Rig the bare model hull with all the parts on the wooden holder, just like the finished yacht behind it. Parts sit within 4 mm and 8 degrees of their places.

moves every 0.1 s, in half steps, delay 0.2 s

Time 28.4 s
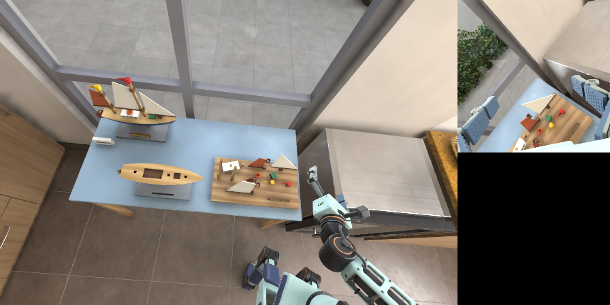C565 R602676302533550580576536446138e628615178

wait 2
R502500500500502502500
R504498500500508506500
R508498499503512512500
R510498501503516516500e486498499
R516496499504522520500e480496500
R514496499506526524500e480496502
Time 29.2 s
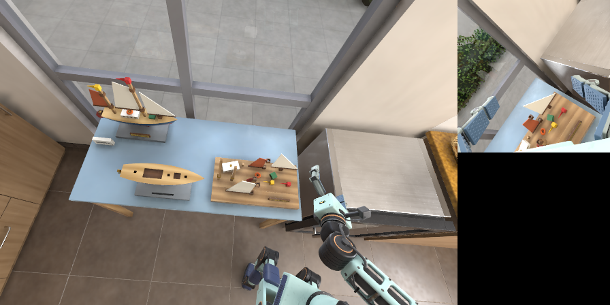C565 R604675302536552578568542440138e627614178

R516498499506530526500e478498504
R518500497506534530500e474498506
R516500497509538533500e475496508
R516500497511544537500e473494512
R514506497511546539500e471496516
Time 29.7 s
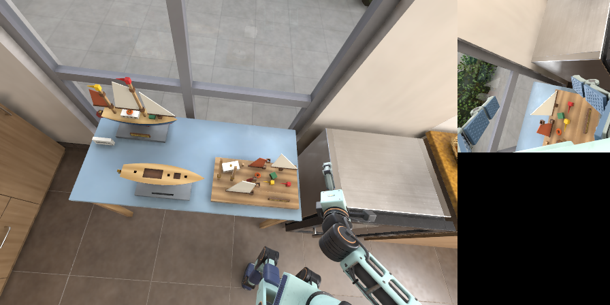C565 R608675301544558569534560428138e621613179

R512508497511552543500e471496518
R508510495512554545500e472498522
R504512496512558547500e474498524
R502514496512560549500e478498528
R498516498512562549500e480498530
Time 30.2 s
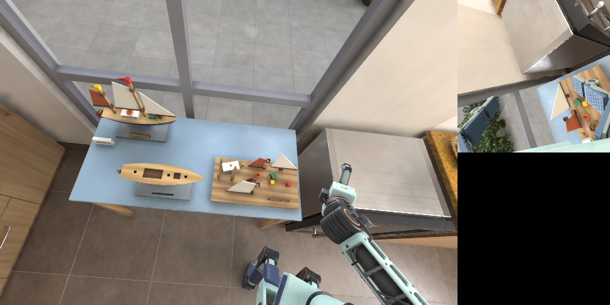C565 R611677300547571552470568434138e613613185

R492516501512566551500e485498533
R486516501510570553500e489498539
R482514503508570554500e493500539
R478510506506572554500
R475504510504572554500
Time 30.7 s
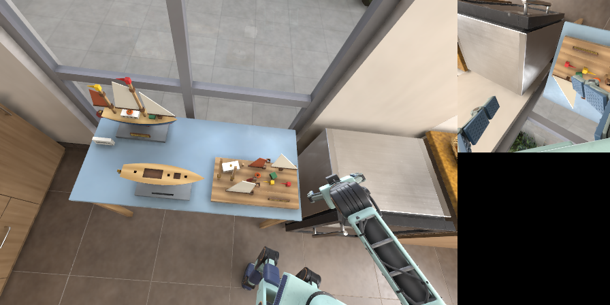C565 R608681300535588532411542481138e609612194

R473498512502572554500
R473490514500572554500
R473482518498570554500e523504532
R473472520494570555500e531504532
R474456524493578563500e539506531
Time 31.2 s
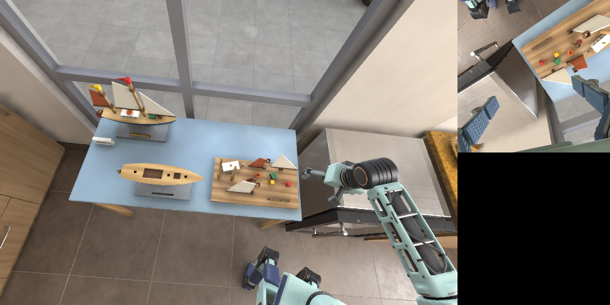C565 R601680304505598519410497543138e612613204

R482444525491572561500e540506525
R486438521488560557500e538506519
R490428521488556557500e539506515
R499420518486552555500e541508509
R507414513486546551500e542508505
